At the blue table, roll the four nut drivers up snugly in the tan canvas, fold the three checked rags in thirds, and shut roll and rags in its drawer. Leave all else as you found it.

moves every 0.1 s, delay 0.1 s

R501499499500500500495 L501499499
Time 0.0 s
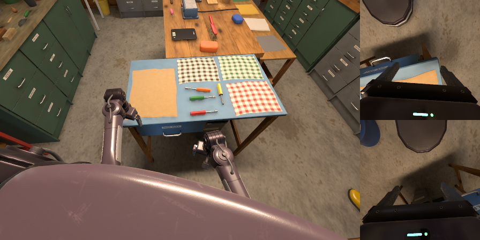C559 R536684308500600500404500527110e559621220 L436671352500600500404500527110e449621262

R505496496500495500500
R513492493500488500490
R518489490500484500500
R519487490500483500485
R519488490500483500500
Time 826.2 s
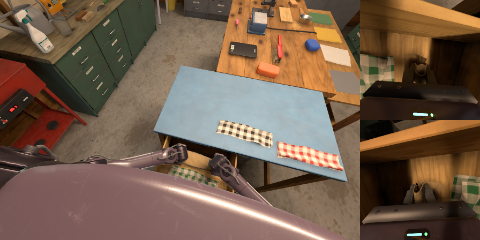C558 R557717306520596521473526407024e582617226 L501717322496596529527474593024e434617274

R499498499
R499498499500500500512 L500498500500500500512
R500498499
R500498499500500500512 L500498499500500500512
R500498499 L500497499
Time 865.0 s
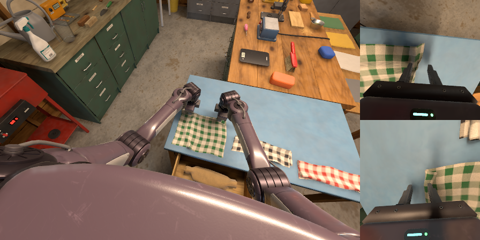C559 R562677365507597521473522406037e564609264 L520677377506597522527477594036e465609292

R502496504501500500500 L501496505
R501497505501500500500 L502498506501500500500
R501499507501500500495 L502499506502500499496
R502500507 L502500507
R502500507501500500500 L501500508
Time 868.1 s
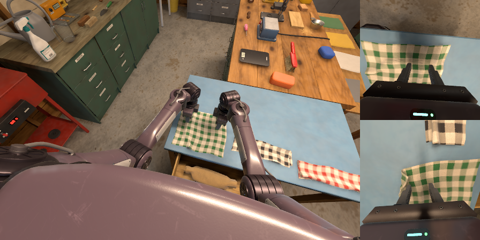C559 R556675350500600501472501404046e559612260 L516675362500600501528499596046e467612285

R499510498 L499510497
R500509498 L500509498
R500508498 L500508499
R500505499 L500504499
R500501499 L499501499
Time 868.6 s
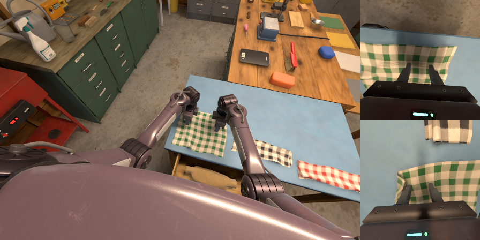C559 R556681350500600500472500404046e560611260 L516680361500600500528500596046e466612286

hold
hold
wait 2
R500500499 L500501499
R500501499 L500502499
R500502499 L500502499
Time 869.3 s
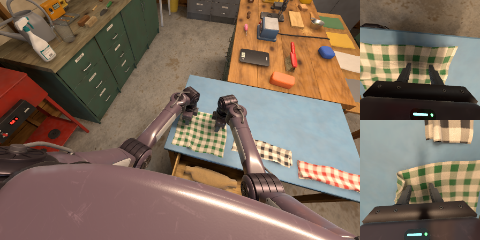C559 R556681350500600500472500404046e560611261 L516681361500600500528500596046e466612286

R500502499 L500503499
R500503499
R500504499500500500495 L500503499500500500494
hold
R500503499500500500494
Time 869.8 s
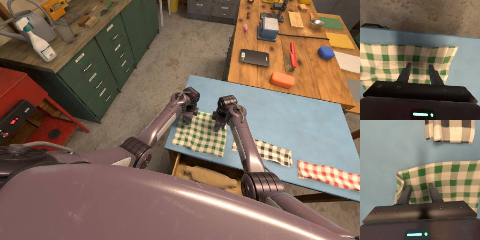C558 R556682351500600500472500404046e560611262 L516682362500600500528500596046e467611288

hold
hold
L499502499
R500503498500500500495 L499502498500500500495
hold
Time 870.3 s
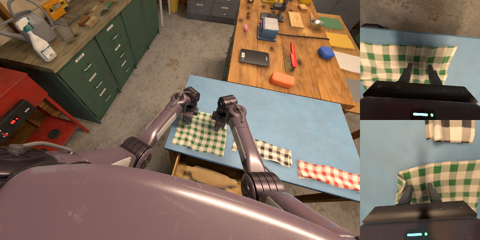C558 R556682351500600500472500404040e560611262 L516682362500600500528500596040e467611288

R499503497500500500495 L499502498500500500495
R499502496 L499503497
R499503495500500500494 L499503496500500500494
R499503495 L498503495
R499503495500500500496 L498502495500500500495
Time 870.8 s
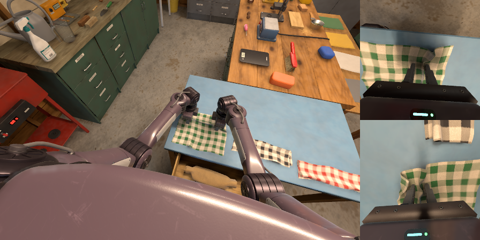C559 R556682350500600500472500404024e560611261 L516682361500600500528500596024e466612287

R499503494 L498503494
R499503495499500500494 L499503495500500500495
R499503495 L498502495
R499503495500500500496 L498503496500500500495
R499503494 L498503495
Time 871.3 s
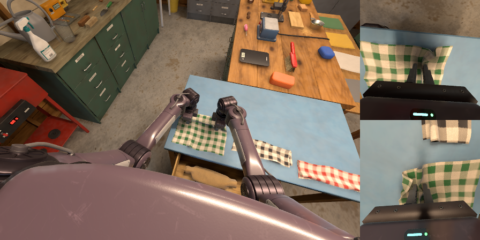C559 R555682349500600500472500404014e560612260 L515682360500600501528499596015e466613285

R499503494499500500495 L499503495500500500495
R499503495499500500495 L499503495499500500495
R499503495 L498503496
R499503494 L498503495
R499503494 L498503494
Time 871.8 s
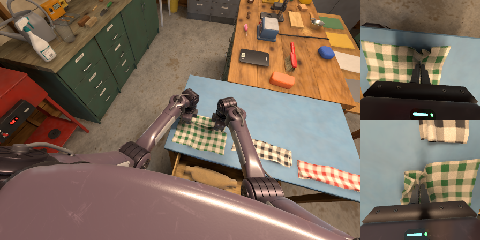C559 R555682348500600500472500404003e560613258 L515682359501600500528499596002e465613284

R499503494 L498503494
R499503494 L498503495
L498503496
R500502496 L499503496
R500503496
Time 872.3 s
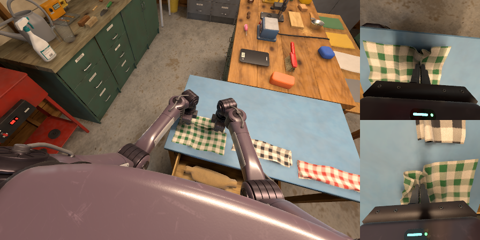C559 R555682346500600500472500404003e560613257 L515682357501600500528499596002e465614283

hold
hold
R500497496 L498497496500500501500
R500492495 L498492496
R500487495 L499488497
R500486495 L499486497
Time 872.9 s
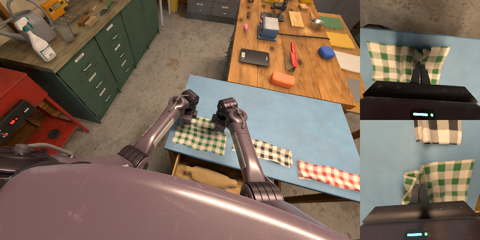C559 R554680345500600500472500404003e559614255 L514679356500600500528500596002e464614281

R500487495 L498486496
R499488495 L498488495
R499488494501500500500 L498489494501500500500
R498488493502500500500 L498488493502500500500
R498488491503500499500 L497488491502500500500
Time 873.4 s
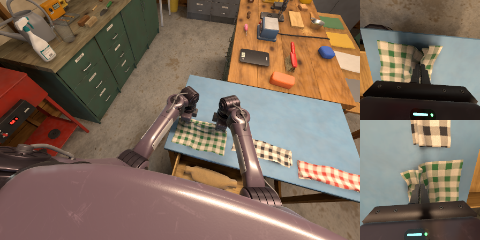C559 R554673342500600501472501404003e558615252 L514673354500600501528499596002e464616278

R498489490503500499500 L497488491503500499500
R498490490502500499500 L497490490503500499500
R498492490502500499500 L497492490503500500500
R497494488503500499500 L497494489503500500500
R497495487503500499500 L496495488502500499500
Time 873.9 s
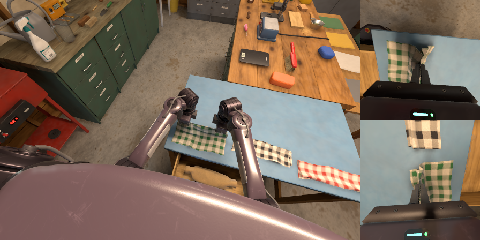C559 R553667338502600506472506404003e558618245 L512667349501600507528493596002e461618272

R497495487503500499500 L496495487502500499500
R497495488 L496496488503500500500
R498497492501500500500 L498498492502500500500
hold
hold
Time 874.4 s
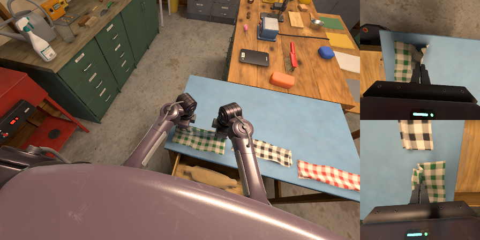C558 R551665333503599510472511404003e559620238 L511666344503599511528489595002e457620267

R500500500
hold
hold
hold
L499499499
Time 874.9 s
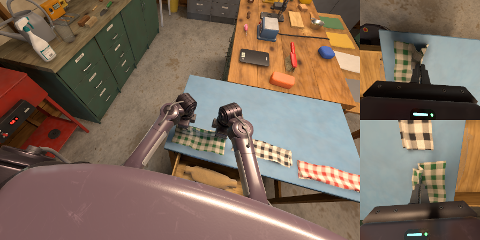C559 R551666333503599510472510404003e558620238 L511666344503599510528489596002e457620266

hold
R499500497501500500500 L499500497
R498502492502500499500 L497502492501500500500
R498503488502500499500 L496503488502500499500
R497502487502500499500 L496502487503500499500
R497502488502500500500 L496502488
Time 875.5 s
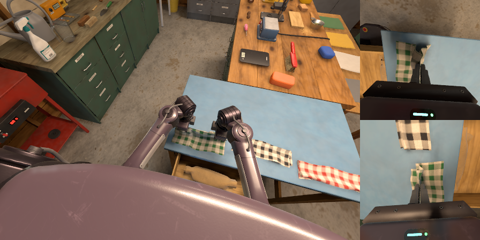C559 R550667330503599512473513405003e560621234 L510667341503599512527488595002e454621263

R497503489502500500500 L497504489502500500500
R498504489502500499500 L497505490502500500500
R498505489502500499500 L497505490502500499500
R497506490502500499500 L497505490503500499500
R497507490503500499500 L497506490503500500500
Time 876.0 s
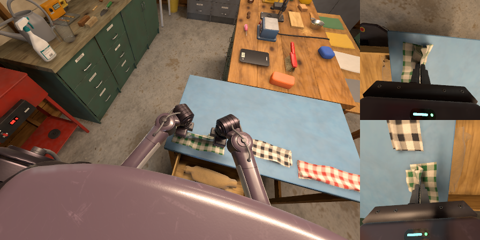C559 R549668325504599516473516405003e563621227 L509668337504599516527484595002e448621259

R498507491 L497507491502500500500
R498508492502500500500 L497508492502500499500
R498508493503500499500 L498508493503500499500
R499508493503500499500 L498508494503500499500
R499508494502500500500 L498508494502500499500
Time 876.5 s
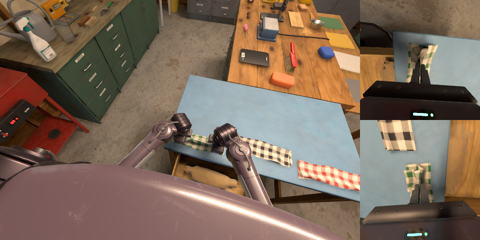C558 R548673320506598521473522406003e569621222 L507673332506598521527478594002e439621258

R498508495502500499500 L498509495502500500500
R499508496503500499500 L498509496503500500500
R499508496503500499500 L498508496503500499500
R499506496 L499505497
R500502498501500500500 L499502498
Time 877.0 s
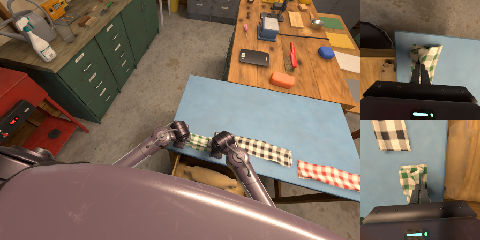C559 R547678318507596525473526407003e575619220 L506678329507596526527473593002e432619260

R500500499
hold
hold
hold
R500499499500500500508 L500500499501500500508
hold
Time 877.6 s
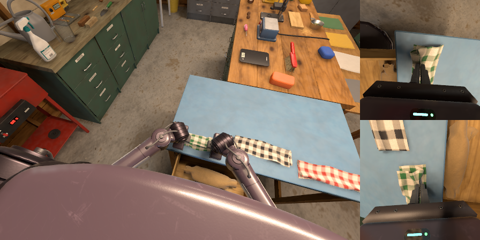C558 R547679317507596526473527407003e576619219 L506679329507596526527473593002e431619260

hold
hold
hold
L500499499
R500500499500500500505 L500499499500500500505
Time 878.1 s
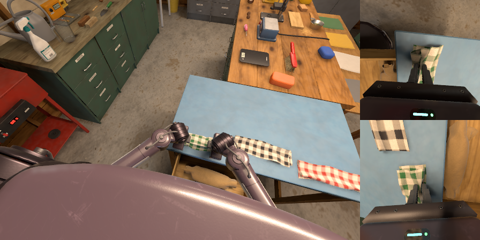C558 R547679317507596526473527407011e576619219 L506679329507596527527472592010e431619260

R499499498499500500500 L500499498499500500500
R498499496498500500503 L499499495498500501503
R498498494498500501500 L498499494497500501500
R499498494497500501500 L499498494497500501500
R499499494497500500500 L499498494497500501500
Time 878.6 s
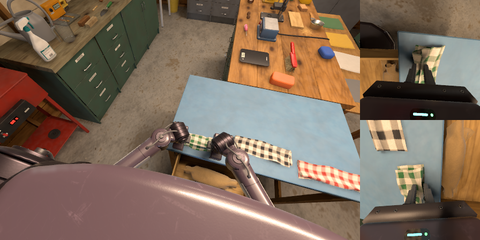C559 R547678316506597523473524407019e574620218 L506679328506597523527476593018e432619258

R498500494497500500503 L498499494497500501503
R498499494498500501500 L499500493
R498499493498500501500 L498500492498500500500
R497500492498500500500 L497500493498500501500
R497500492498500500503 L498500493498500501503
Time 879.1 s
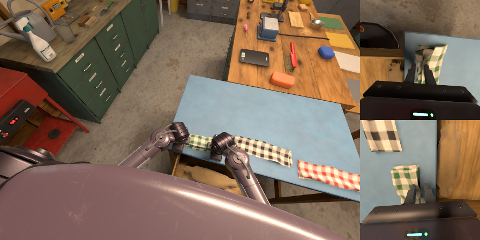C558 R545678313505598518473519406022e571620217 L505678324505598518527481594021e435620255

R498500493498500501500 L498500493498500500500
R498500493498500501500 L498500492498500500500
R499499493498500500500 L498499492498500501500
R498498493498500500503 L498498493498500501503
R499494496 L499494496
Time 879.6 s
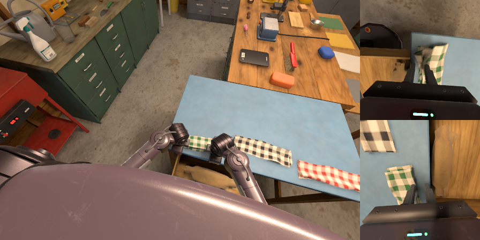C558 R545678310504599515473515405025e569620216 L504679321504599515527485595024e436620252

R500489500500500500503 L500489500500500500503
R501486503 L501486503
R501486504500500500503 L502486504500500500503
R502488508499500501500 L502488508499500501500
R503491513497500501500 L504491513497500501500
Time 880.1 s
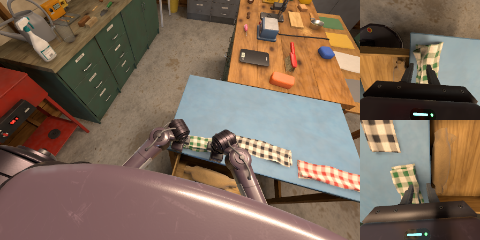C558 R545673310504599514473514405034e566621216 L504673322504599514527486595033e439621251

R505494516496500501500 L505494517496500501500
R506496518495500501500 L505496518496500501500
R506497518495500501500 L505496518496500501500
R505496518496501501503 L505496518496500501503
R503497512 L504497512497500501500
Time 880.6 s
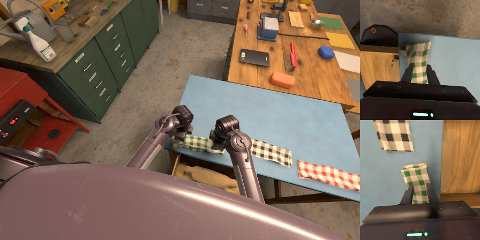C559 R548670320501600505472505404034e558621227 L507670332502600506528494596033e452621256

R501498504499500500500 L502498504
hold
hold
hold
hold
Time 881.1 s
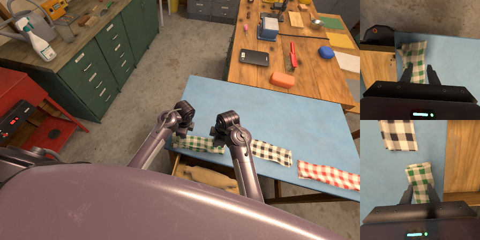C558 R548669323501600503472503404037e556621232 L508669334501600504528496596036e456621259

hold
hold
R500501499500500500490 L499500499500500500490
R500505501 L499504498499500500500
R501509503499500501481 L500509497498500501481
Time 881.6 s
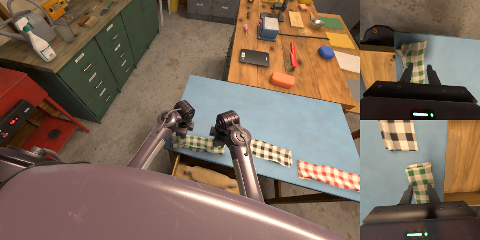C559 R548670323501600503472503404037e556621231 L508669334501600504528496596036e456621259

R501511504498500501500 L501511497498500501500
R501511504498500500491 L500511497498500500478
R501510502499500500500 L499511497
R501509500 L500510497499500500500
R501508499500500500500 L500509498
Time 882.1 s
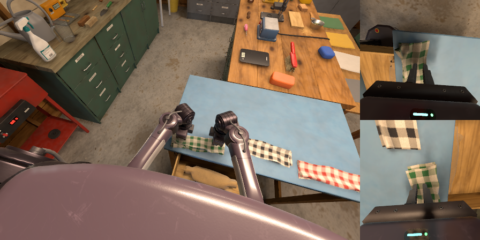C559 R549676325500600500472500404014e557620235 L508676333500600500528500596014e456621260

R500508499 L500507499
R500507500 L499507499
R500507500 L500507499
L500504499
hold
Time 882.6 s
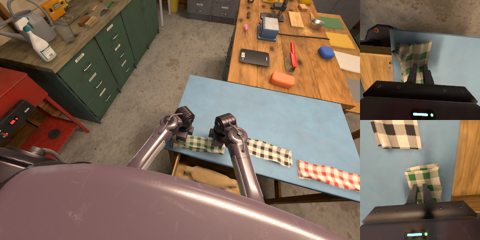C559 R549681325500600500472500404014e558620235 L508681333500600500528500596014e455621261

hold
R499500498
hold
R500500499 L500500500
R500501499 L500501500
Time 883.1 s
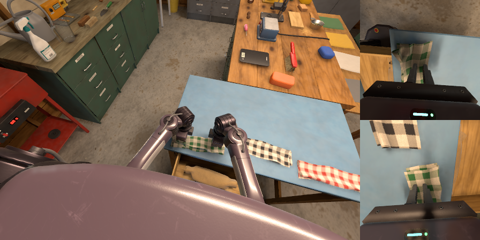C559 R549681325500600500472500404014e558620235 L508681333500600500528500596014e455621261

L500501499
R500501499
R500501499 L500501499
R500501498 L499501499
R499501495 L499500496
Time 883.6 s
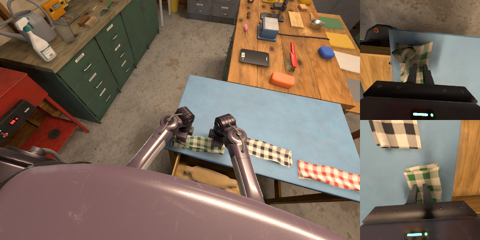C559 R549681325500600500472500404014e558620236 L508681333500600500528500596014e455621261

R498501492 L498500494
R497501490 L498501493
R497501489 L498501492
R498501489 L498501492
R498501490 L498501493
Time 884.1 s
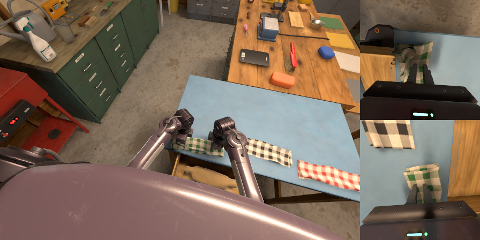C559 R548681322500600500472500404014e558621232 L508681331500600500528500596014e454621259

R499501493 L498501495
hold
hold
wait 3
R499501497 L499501498
R498501494 L498501495
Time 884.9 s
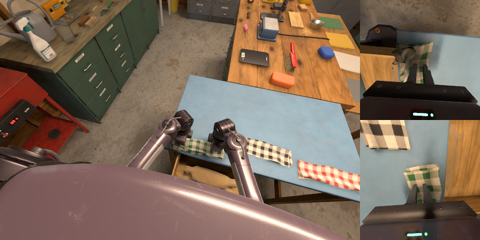C558 R547681320500600500472500404014e558621230 L507681329500600500528500596014e453621258

R498501491 L498501492
R498501490 L498501491
R497501490 L497501491
R497501490 L497501492
R498501490 L498501493
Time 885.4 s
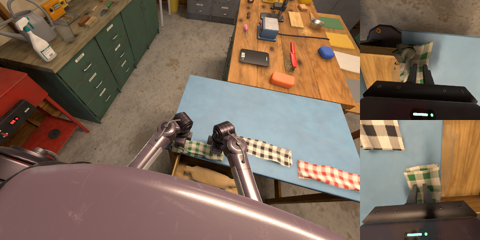C558 R546681316500600500472500404014e558621227 L506681326500600500528500596014e451621255

R498501490 L498501492
R498501491 L497501491
R498501491 L497501492
R498501492 L498501494
hold
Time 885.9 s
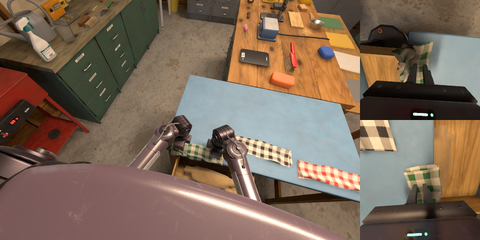C558 R545681312500600500472500404014e558621223 L505681323500600500528500596014e449621253

hold
hold
R500495498500500500500 L500496498501500500500
R500489498501500500500 L500490498502500500500
R499486499502500500500 L500486499502500500500
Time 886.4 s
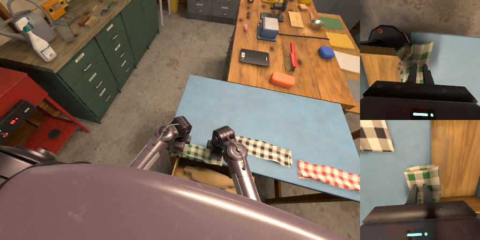C559 R545680311500600501472501404014e558621222 L505680322500600501528499596014e449621252

R499486498502500499505 L500485499503499499504
R500485499506500498500 L500485499506499498500
R500485499510500497511 L500486500510500498510
R500486498512500497500 L500486499512500497500
R499486498514500496505 L500485499514500496506
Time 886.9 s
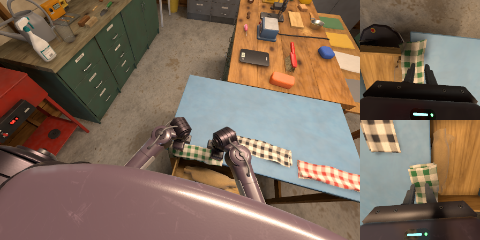C558 R545672311504599512473513405025e563621217 L505672322503599513527487595024e442621251

R499485499514500496500 L500485499514500496500
R500486499513500497500 L500487499513501496500
R500492498508500498500 L500492499508501497500
hold
hold
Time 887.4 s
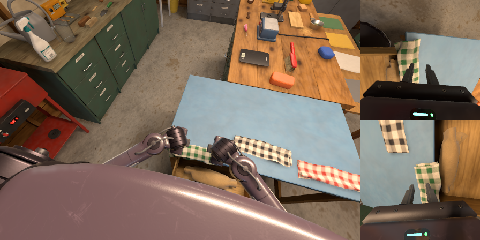C558 R545666310510594532474534410030e585616215 L505666322509594533527466590030e421615260

hold
hold
hold
L500500500
R499500500
hold
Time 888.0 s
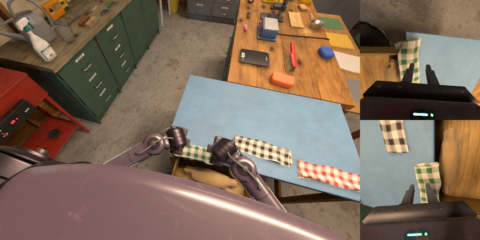C558 R545666310510594532474534410030e585616215 L505666322509594533526466590030e421615260

R500500499
hold
hold
B496498500
B485493500
B471486499
